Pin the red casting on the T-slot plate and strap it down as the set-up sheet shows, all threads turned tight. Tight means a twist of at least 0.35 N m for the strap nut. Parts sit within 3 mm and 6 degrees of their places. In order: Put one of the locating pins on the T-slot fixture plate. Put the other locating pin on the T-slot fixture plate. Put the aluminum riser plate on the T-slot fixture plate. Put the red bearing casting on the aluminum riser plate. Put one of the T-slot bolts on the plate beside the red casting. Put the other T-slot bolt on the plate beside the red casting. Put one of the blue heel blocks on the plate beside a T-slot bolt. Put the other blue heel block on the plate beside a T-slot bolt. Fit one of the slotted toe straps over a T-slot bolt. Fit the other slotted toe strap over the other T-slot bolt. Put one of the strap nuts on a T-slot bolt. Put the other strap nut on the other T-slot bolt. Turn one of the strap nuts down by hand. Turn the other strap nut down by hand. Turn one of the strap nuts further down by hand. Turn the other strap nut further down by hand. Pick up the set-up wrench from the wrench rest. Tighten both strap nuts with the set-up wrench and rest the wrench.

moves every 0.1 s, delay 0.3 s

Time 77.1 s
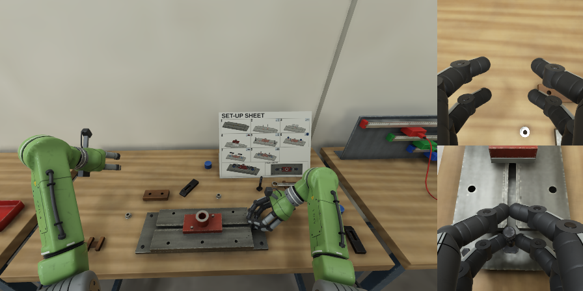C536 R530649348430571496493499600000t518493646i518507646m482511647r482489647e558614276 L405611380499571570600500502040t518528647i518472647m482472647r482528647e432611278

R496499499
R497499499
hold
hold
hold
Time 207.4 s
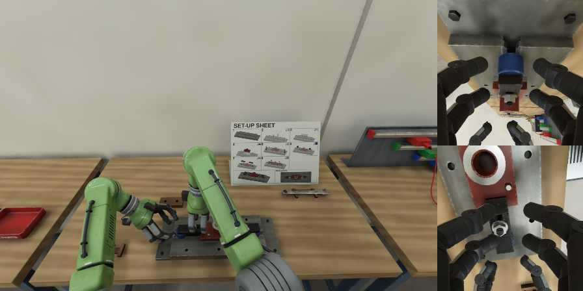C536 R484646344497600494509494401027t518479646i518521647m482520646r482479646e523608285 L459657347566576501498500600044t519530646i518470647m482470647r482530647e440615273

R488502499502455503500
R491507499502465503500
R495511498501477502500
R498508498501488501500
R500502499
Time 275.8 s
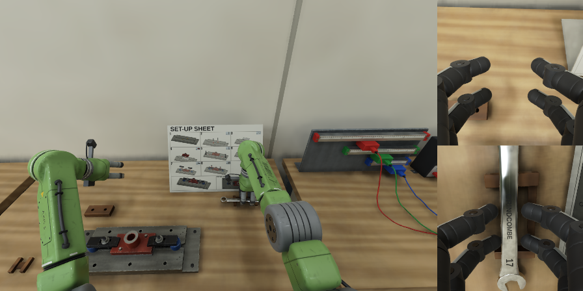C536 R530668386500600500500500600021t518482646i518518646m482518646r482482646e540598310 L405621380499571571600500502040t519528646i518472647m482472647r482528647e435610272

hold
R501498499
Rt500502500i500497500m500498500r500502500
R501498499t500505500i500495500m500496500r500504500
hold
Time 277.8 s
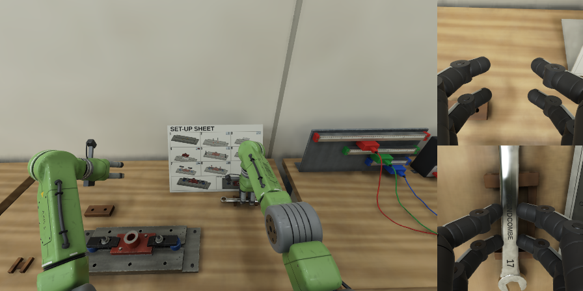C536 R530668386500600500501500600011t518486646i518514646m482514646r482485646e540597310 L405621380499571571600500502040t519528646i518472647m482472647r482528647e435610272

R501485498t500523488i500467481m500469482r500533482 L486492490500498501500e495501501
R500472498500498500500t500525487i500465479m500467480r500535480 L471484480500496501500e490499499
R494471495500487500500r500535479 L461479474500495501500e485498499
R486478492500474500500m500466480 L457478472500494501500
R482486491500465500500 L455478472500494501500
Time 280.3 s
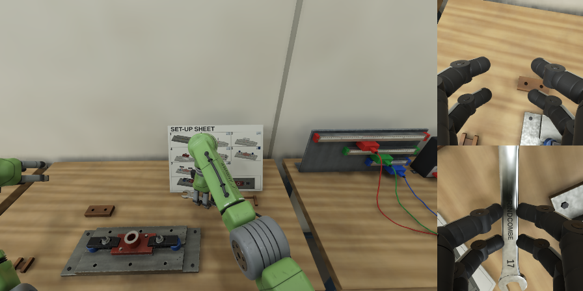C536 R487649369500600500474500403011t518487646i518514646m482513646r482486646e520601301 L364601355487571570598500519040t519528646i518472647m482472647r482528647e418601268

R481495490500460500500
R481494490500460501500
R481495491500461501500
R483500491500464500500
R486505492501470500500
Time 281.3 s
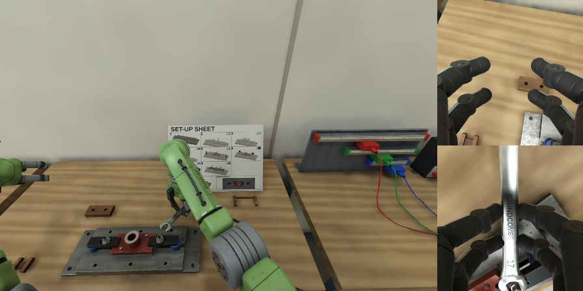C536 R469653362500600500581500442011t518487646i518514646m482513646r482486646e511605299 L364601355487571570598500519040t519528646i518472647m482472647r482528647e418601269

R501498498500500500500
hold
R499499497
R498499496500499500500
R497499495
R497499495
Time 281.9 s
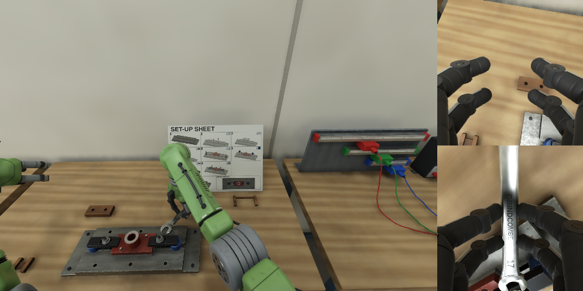C536 R469653362500600500581500442011t518487646i518514646m482513646r482486646e511605299 L364601355487571570598500519040t519528646i518472647m482472647r482528647e418601269

R498499494
R499498494501499500500
R500498494
R500499493500500500500
R499499493
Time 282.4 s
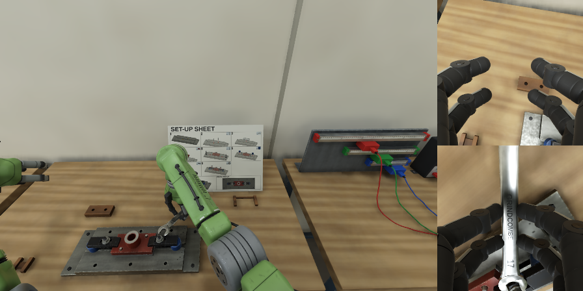C536 R467653360500600500582500442011t518487646i518514646m482513646r482486646e510606297 L364601355487571570598500519040t519528646i518472647m482472647r482528647e418601269

R499499493
R499499494
R500499494
R500498494
R500498494
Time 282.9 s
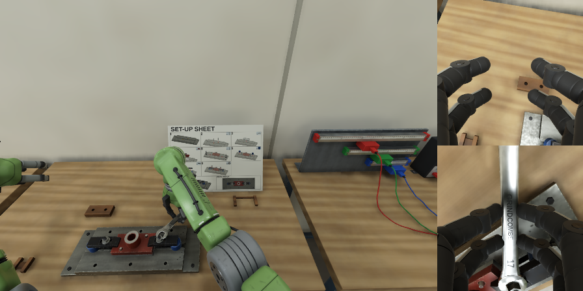C536 R466653357500600500582500443011t519487646i518514646m482513646r482486646e510607295 L364601355487571570598500519040t519528646i518472647m482472647r482528647e418601269

R500499495
hold
hold
hold
hold
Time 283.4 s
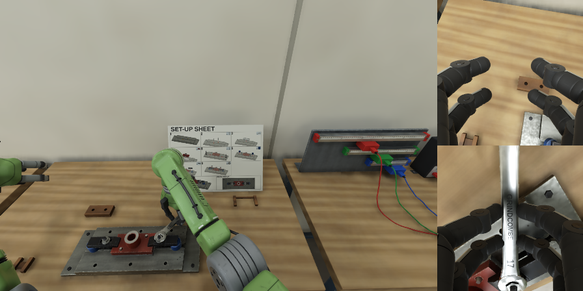C536 R466653355500600500582500443011t519487646i518514646m482513646r482486646e510608294 L364601355487571570598500519040t519528646i518472647m482472647r482528647e418601269

hold
R502499499
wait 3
R502498498500501500500
R504498497500504500500
R506499496500506500500
R506499495500507500500
R506498495500507500500
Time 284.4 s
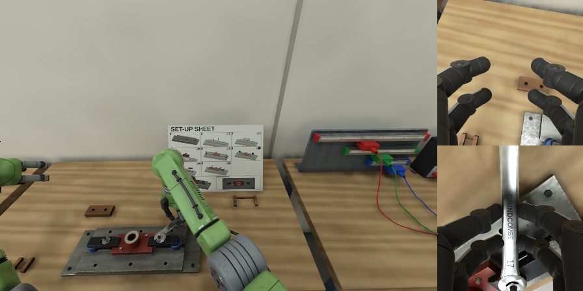C536 R466653355500600500580500440011t519487646i518514646m482513646r482486646e511608294 L364601355487571570598500519040t519528646i518472647m482472647r482528647e418601269

R507499495500507500500
R507499495500507500500
R506499494500507500500
R506499494500507500500
R506499494500507500500
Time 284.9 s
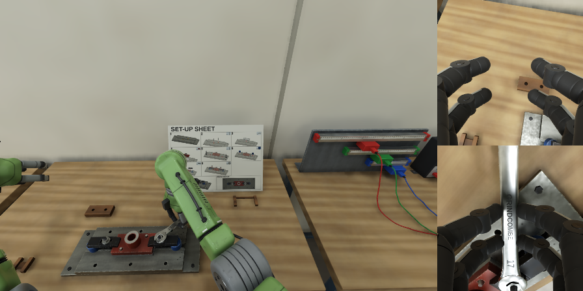C536 R469653353500600500572500430011t518487646i518513646m482513646r482486646e513609292 L364601355487571570598500519040t519528646i518472647m482472647r482528647e419601268

R506499494500507500500
R506499494500507500500
R506499494500507500500
R506499494500507500500
R506499493500507500500
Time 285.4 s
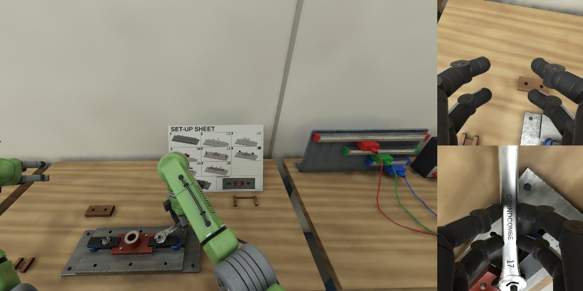C536 R471653351500600500562500422011t519486646i518513646m482513646r482486646e515610289 L364601355487571570598500519040t519528646i518472647m482472647r482528647e419601268

R505499493500507500500
R505500493500507500500
R505499493500507500500
R505499493500507500500
R505499493499507500500
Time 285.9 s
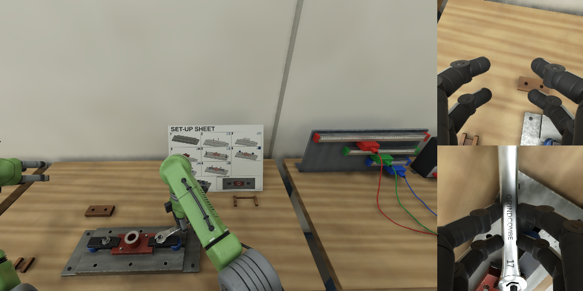C536 R473653348500600501551500414011t518486646i518513646m482513646r482486646e516611287 L364601355487571570598500519040t519528646i518472647m482472647r482528647e419601268

R505499493499507500500
R505499493500507500500
R505499492500507500500
R505499492500507500500
R504499492500507500500
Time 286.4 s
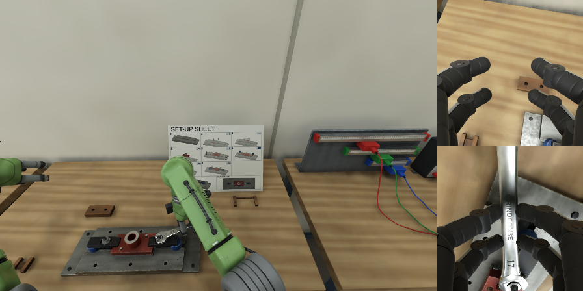C536 R474653345500600500539500408011t518486646i518513646m482513646r482486646e518611285 L364601355487571570598500519040t519528646i518472647m482472647r482528647e419601268

R504499492500507500500
R504500492500507500500
R504499492500507500500
R504499491500507500500
R504499491499507500500
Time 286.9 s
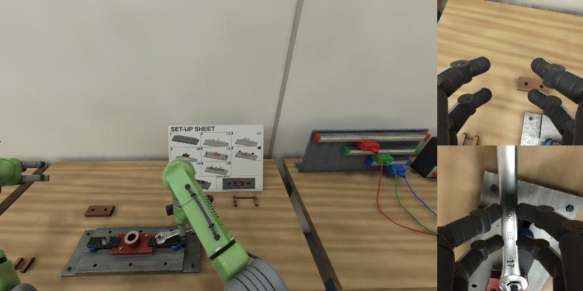C536 R475653343500600501526501404011t518486646i518513646m482513646r482486646e519611282 L364601355487571570598500519040t519528646i518472647m482472647r482528647e419601268

R503499491499508500500
R503500491500508500500
R503500491500507500500
R503499491500507500500
R503499491500507500500
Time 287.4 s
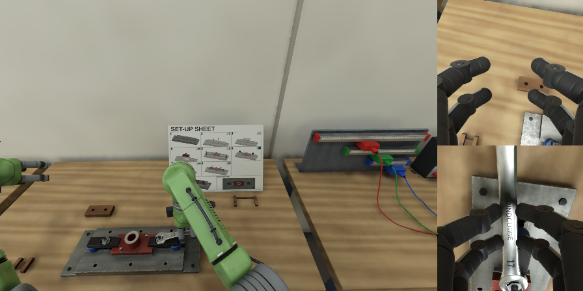C536 R476653340500600500514500401011t518486646i518512646m482513646r482486646e521611279 L364601355487571570598500519040t519528646i518472647m482472647r482528647e419601268

R502499491500507500500
R502500490499507500500t500526486i500467481
R502500490499507500500
R502499490500507500500
R501498498500499500500
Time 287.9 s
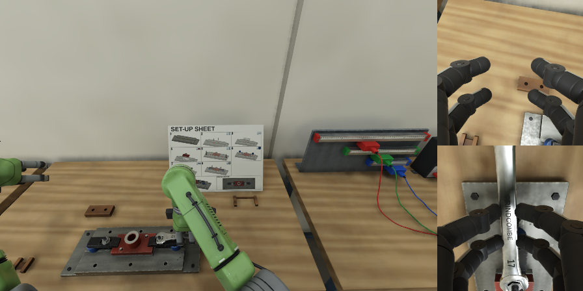C536 R476653336500600500500500400011t518485646i518512646m482513646r482485646e522611277 L364601355487571570598500519040t519528646i518472647m482472647r482528647e419601268

hold
hold
hold
hold
hold
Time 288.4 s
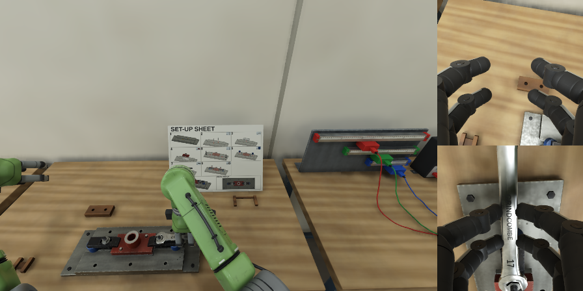C536 R476653337501600500500500400011t518486646i518513646m482513646r482485646e521611277 L364601355487571570598500519040t519528646i518472647m482472647r482528647e418601269

Rt500528484i500464477m500464477r500537477
R502499497500501501500t500532481i500459472m500459472r500542472
R502499495500503501500t500532480i500459471m500459471r500543470
R502499494500504501500
R502499493500504501500
R502499492500504500500
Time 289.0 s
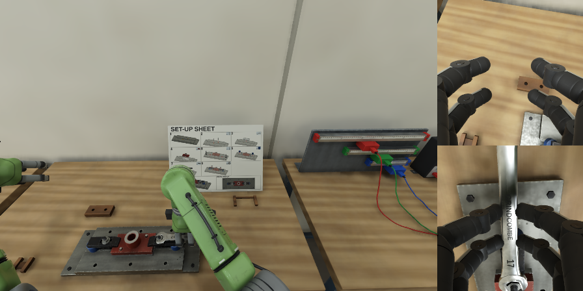C536 R476653336500600500498500400010t518486646i518512646m482513645r482486646e522611276 L364601355487571570598500519040t519528646i518472647m482472647r482528647e418601269

R501499492500505500500
R501499492500505500500
R501499492500505500500
R501499492500505500500
R501499492499504501500
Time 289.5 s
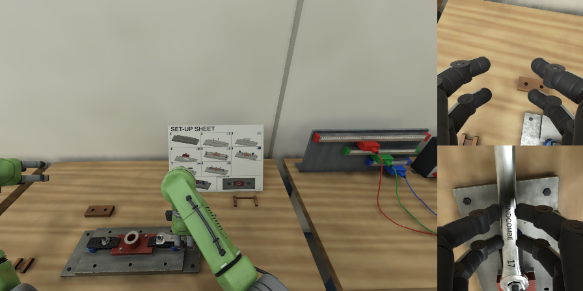C536 R476653334500600501491501400010t518485646i518512645m482513645r482486646e523611274 L364601355487571570598500519040t519528646i518472647m482472647r482528647e419601268

R501499492499504501500
R501499492500505500500
R501499492500505500500t501533480i500460473
R501499492500505500500
R501499491499505501500
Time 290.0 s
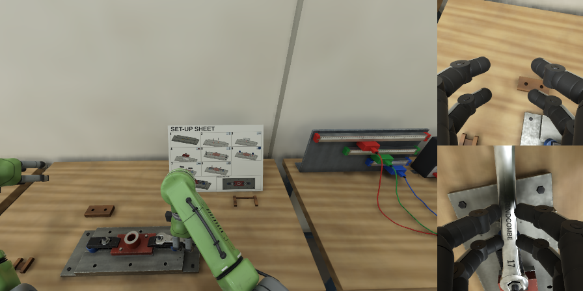C536 R476653332500600500483500401010t518485646i518512645m482513645r482486646e523610273 L364601355487571569598500519040t519528646i518472647m482472647r482528647e419601268

R501499491499505501500
R500499492500505500500
R500499492500505500500
R500499492500504501500
R500499491499505501500
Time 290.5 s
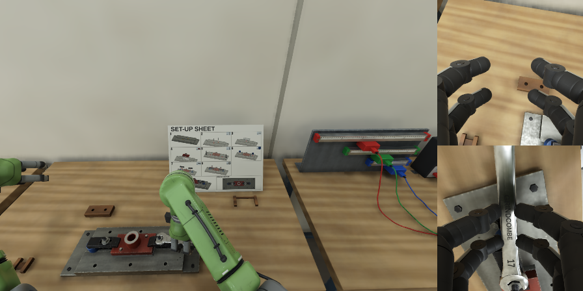C536 R476653330500600500475500403010t518485646i518512645m482513645r482486646e524610271 L364601355487571569598500519040t519528646i518472647m482472647r482528647e419601268

R500499491499505500500
R500499492500505500500
R500499492500505501500
R500499491500505501500
R499499491499505500500
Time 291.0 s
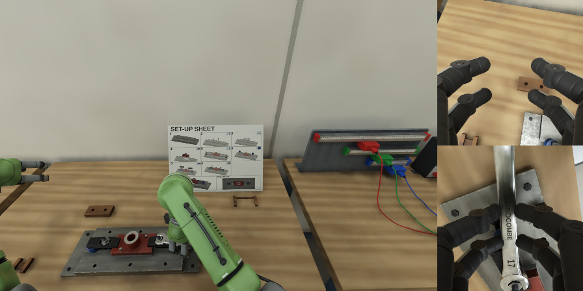C536 R475653329500600500468500405010t518485646i518511645m482513645r482486646e524609270 L364601355487571569598500519040t519528646i518472647m482472647r482528647e418601268

R499499491499505500500
R502498498501499500500
Rt500534479i500461474
hold
hold
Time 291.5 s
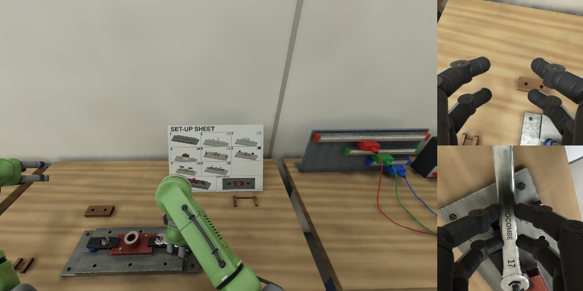C536 R475653327500600501462501408010t518485646i518511645m482513645r482486646e524609269 L364601355487571569598500519040t519528646i518472647m482472647r482528647e418601268

hold
hold
R503499503499492501500t501532480i499461474m499460472r499541471e500499501 L490493484500497501500e493502499
R504500507499485501500t501531482i499463477m499462475r499540474e500497504 L477487469499494502500e489501494
R504499508499486501500t500529483i499463477m499463476r499539475e499496505 L470484461499492502500e485499492
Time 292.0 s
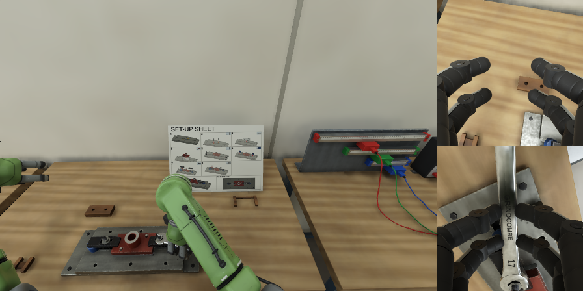C536 R475653328500600501464501407010t518486646i518512646m482513645r482486646e524609270 L364601355487571570598500519040t519528646i518472647m482472647r482528647e419601268

R502498507500490501500t500528484i499463477m499464477r499538476e499496505 L467482458499491501500e484496490
R502498504500495500500t499526485i499463478m499465478r499537477 L466483457500491500500
R501498501501499500500t500525486r499536478 L466483458500492500500
R501499498501505500500 L467484459500492500500
R500498494500509500500t500524487i500463478m500465479 L469483461501493499500
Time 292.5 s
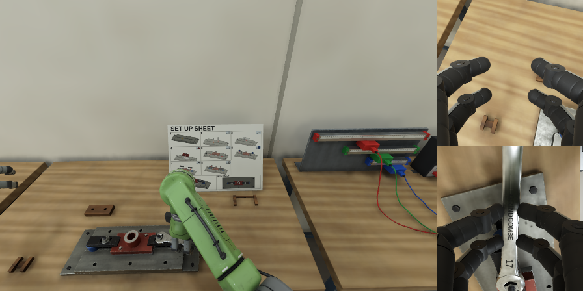C535 R476652332499600499483499402011t519489645i518515647m482513645r482486646e523607274 L349593339477571567595502531040t519528646i518472647m482472647r482528647e411599264

R503498494500507500500 L475486468501494499500
R507498496m500465479r500535479 L482490476501496499500
R513498498 L491494486500498500500
R516495499
R512489499500501500500
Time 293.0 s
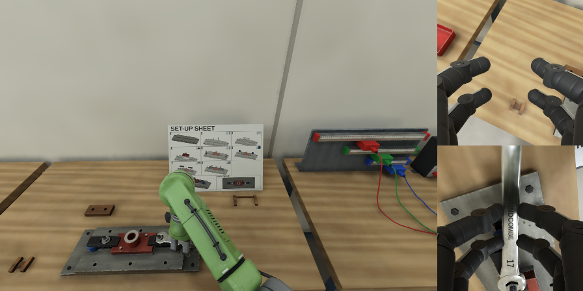C535 R477652330500600499474499404011t519488645i518514646m482513646r482486646e525607271 L332586319470571564591500543040t519528646i518472647m482472647r482528647e404593257

R504483498500503500500
R493481493500513500500
R485482486500524500500
R481487482500532500500
R480491480500536500500
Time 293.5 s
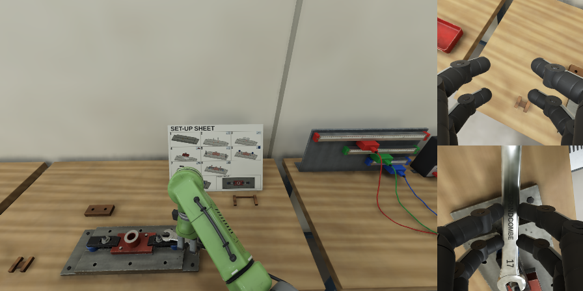C535 R480646329499600500465499406011t519488645i518514646m482513646r482486646e526603270 L330585317469571564590500543040t519528646i518472647m482472647r482528647e403592256

R480494480499537500500
R479495480499538500500
R479497481500538500500
R479498481500538500500
R479498480499538501500
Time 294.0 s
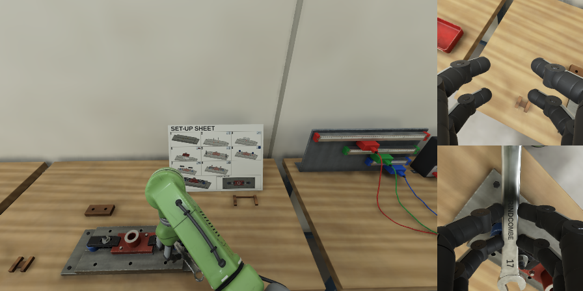C535 R470642321500600500419499441011t519488645i518514646m482513646r482486646e522600267 L331585317469571564590500543040t519528646i518472647m482472647r482528647e404592257

R479498480500538501500
R479499479500538500500
R479498479500538500500
R479499480500538501500
R480499481500536501500
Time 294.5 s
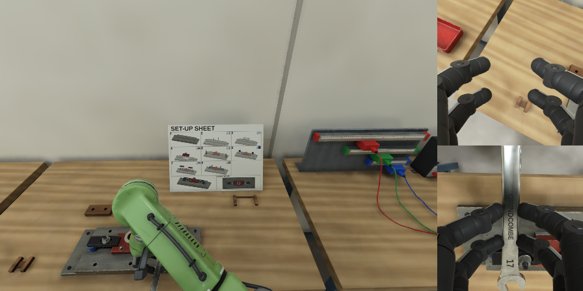C535 R458641310500600500400500508011t519488645i518514646m482513646r482486646e517597264 L331585317469571564590500543040t519528646i518472647m482472647r482528647e404592257

R485499485499528501500
R490498489499520501500
R495498494500511500500
hold
hold
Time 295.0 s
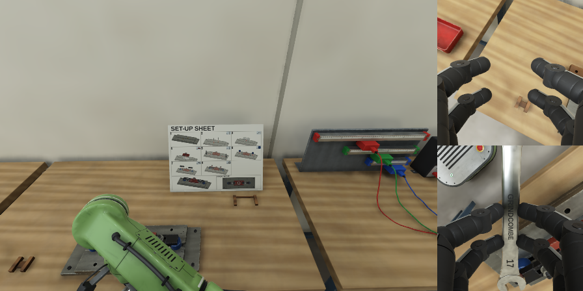C535 R447641301499600499423500564011t519488645i518514646m482513646r482486646e513593262 L331585317469571564590500543040t519528646i518472647m482472647r482528647e404592257

hold
B501502500
Rt499524487m500466479 B502509500
B504519500
B506529499
B508537499
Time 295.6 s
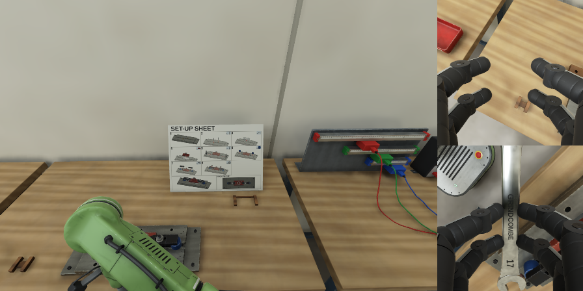C535 R446641301499600500427500569011t519488645i518514646m482513646r482486646e511593263 L330585317469571564590500543040t519528646i518472647m482472647r482528647e402592257

B510543500
B511548500
B511551499
B511551499
B511548499
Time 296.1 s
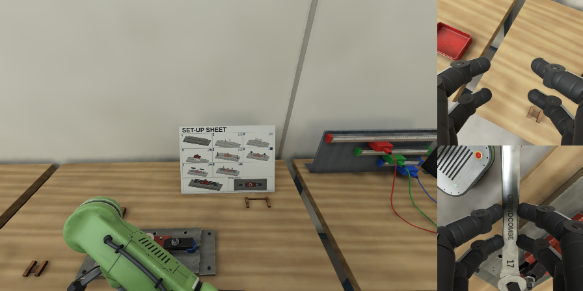C535 R446641301500600500427500568011t518487646i518514646m482513646r482486646e509593263 L330585317469571564590500543040t519528646i518472647m482472647r482528647e401592258

B510544500
B509539500
B507532500
B505523499
B503513500
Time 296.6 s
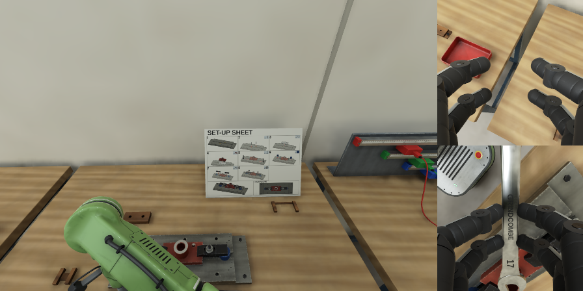C535 R447641300500600500427500569011t518487646i518514646m482513646r482486646e512593262 L331586317469571564590500543040t519528646i518472647m482472647r482528647e403592257

hold
hold
hold
hold
hold
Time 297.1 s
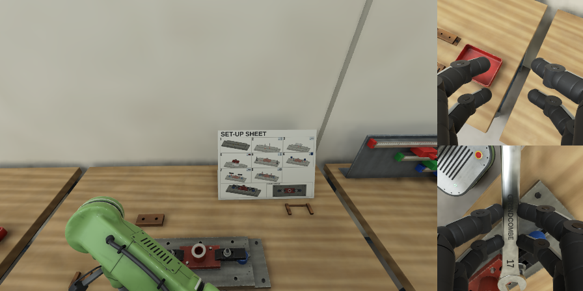C535 R447641300500600500427500569011t518487646i518514646m482513646r482486646e514593262 L332585317469571564590500543040t519528646i518472647m482472647r482528647e406592256

hold
hold
hold
hold
R500506498
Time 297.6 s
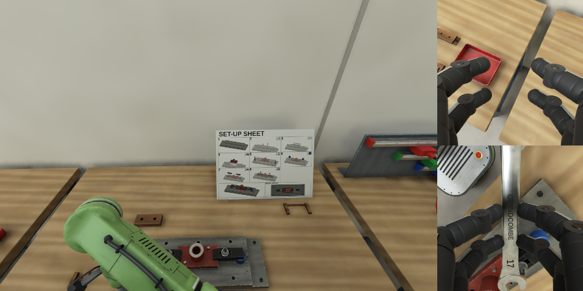C535 R446641301500600500427500569011t518487646i518514646m482513646r482486646e513592262 L330586317469571564590500543040t519528646i518472647m482472647r482528647e404592257

R497515497 L501499499
R496518497
R496517497500499500500
R497515497
R499512497
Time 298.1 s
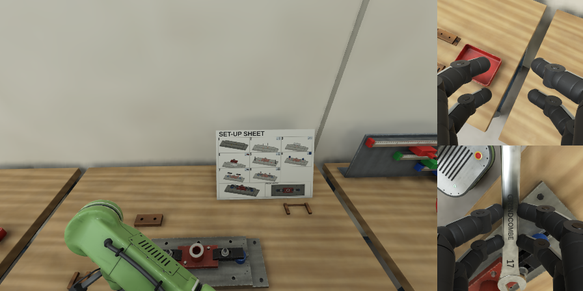C535 R445646300500600499427500569011t518487646i518514646m482513646r482486646e511595262 L330585317469571564590500543040t519528646i518472647m482472647r482528647e404592257

R500506497
Re498517500
Re498517501
hold
hold
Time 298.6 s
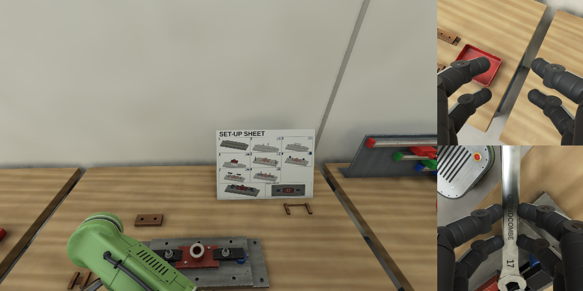C535 R443652299500600499427500568011t518487646i518514646m482513646r482486646e511599262 L331585317469571564590500543040t519528646i518472647m482472647r482528647e404592257

R502499500
R503499501501499500500
R503499503501498500500
R503500503500498500500i500463478e498504503
R504500504500498500500
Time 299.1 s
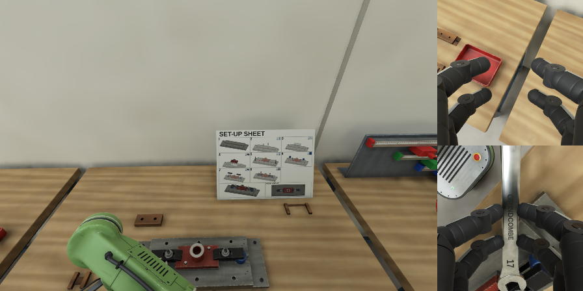C535 R444652299500600499426500568011t518487646i518514646m482513646r482486646e511601262 L331585317469571564590500543040t519528646i518472647m482472647r482528647e404592257

R504499504
R503498504
R503499503
R504499503
R504499504
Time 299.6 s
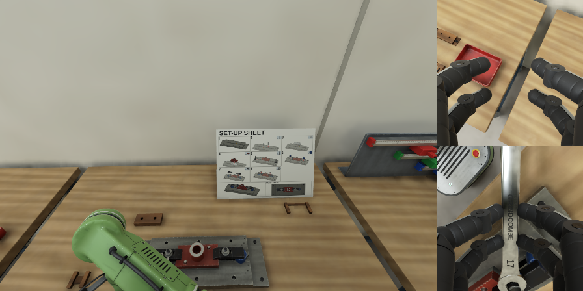C535 R445651302500600500424500565011t518487646i518514646m482513646r482486646e511602263 L331584317469571564590500543040t519528646i518472647m482472647r482528647e404591257

R504499505
R503499504
R503499504
R503499504
R504499504
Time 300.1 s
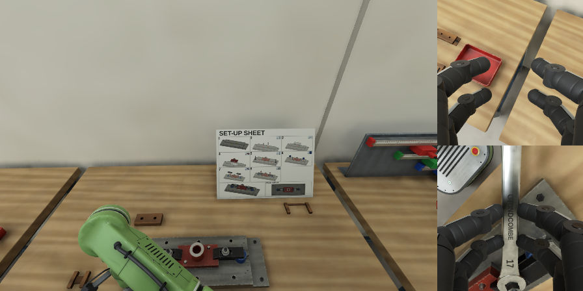C535 R446651304500600500425500566011t518487646i518514646m482513646r482486646e511602264 L331584317469571564590500543040t519528646i518472647m482472647r482528647e403591257

hold
hold
Rt500523488i500463477
hold
L501499498
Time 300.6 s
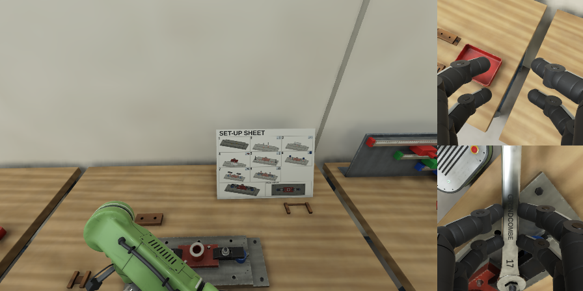C535 R447651306500600500425500566011t518487646i518514646m482513646r482486646e512602265 L331584317469571564590500543040t519528646i518472647m482472647r482528647e404591257

R499498501500502500500
R497498503500505500500
R497499503500507500500
R497499503500507500500
R496499504501507500500
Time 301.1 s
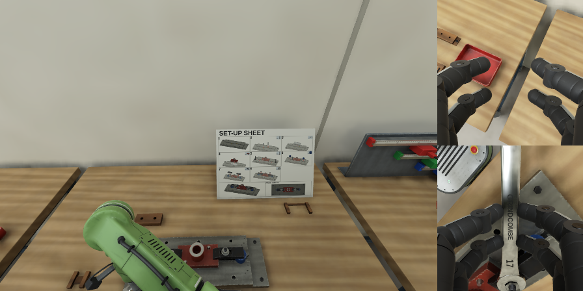C535 R446651307500600500428500570011t518487646i518514646m482513645r482486646e511601266 L330584317469571564590500543040t519528646i518472647m482472647r482528647e403591257

R496499504501507500500
R497499504500507500500
R497498504500507501500
R497499505500507501500
R497499505500507500500
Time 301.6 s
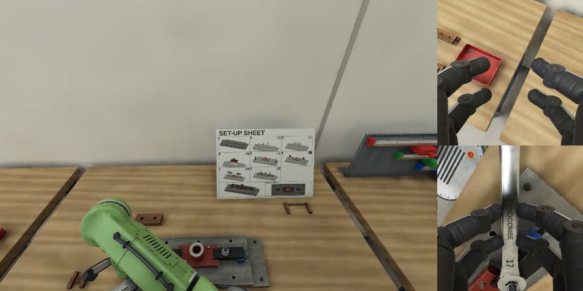C535 R444651309500600500437500578011t518487646i518514646m482513645r482486646e508600268 L330584317469571564590500543040t519528646i518472647m482472647r482528647e403591257

R497499504501507500500
R497499505501507500500
R497499505500507500500
R498498505500507500500
R498498505501507500500
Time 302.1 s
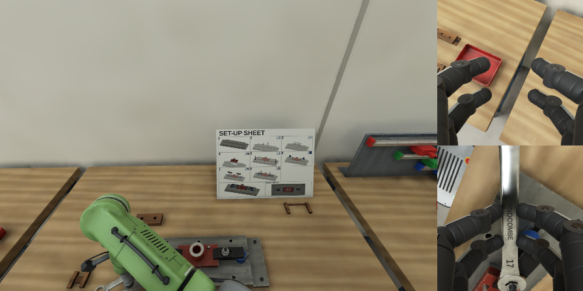C535 R443651312500600500448500585011t518487646i518513646m482513645r482485646e507598269 L330584317469571564590500543040t519528646i518472647m482472647r482528647e403592257

R498499505501507500500
R498499505500507501500
R498498506500507501500
R498498506500507500500
R498499506500507500500
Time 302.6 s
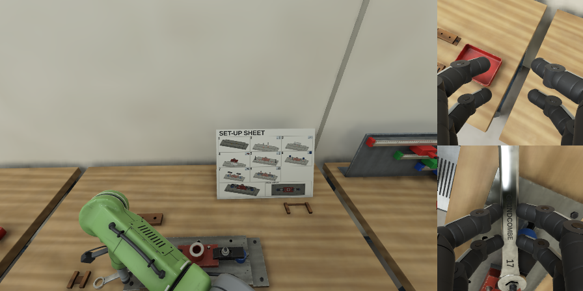C535 R441651314500600500460500591011t518486646i518513646m482513645r482486646e505597271 L330584317469571564590500543040t519528646i518472647m482472647r482528647e403591257

R498499506501507500500
R499498506501507500500t500525487i500465479m500467480
R499498506500507500500
R499498507500507501500
R499499507501507501500
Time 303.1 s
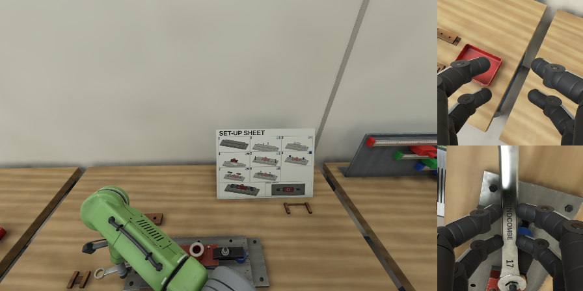C535 R440651317500600500472500596011t518486646i518513646m482513645r482485646e503595273 L330584317469571564590500543040t519528646i518472647m482472647r482528647e403592257

R499499506501508500500
R499498507501508500500
R500498507500507500500
R500499507500507500500
R500499507501507500500
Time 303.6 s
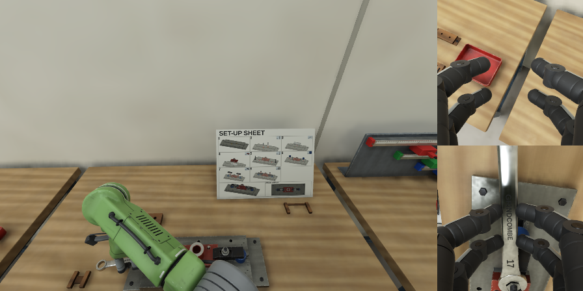C535 R439651321500600500486500599011t518486646i518513646m482513645r482485646e502593275 L330584317469571564590500543040t519528646i518472647m482472647r482528647e403591257

R500498508501508500500
R500498508501508501500
R501498508500507501500
R501498507500507500500
R501499508501508500500
